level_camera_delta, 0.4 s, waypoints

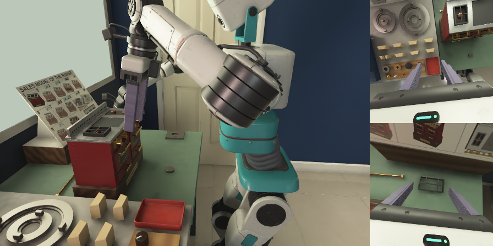R -405 529 1125, -49 87 5, 10 0 99, 116. L -130 228 569, -19 98 2, 11 0 99, 63. Base. Camera 592, 0 38 92, 100 1 0

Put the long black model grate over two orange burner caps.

R473543505500499500500 L500500500 B500500500
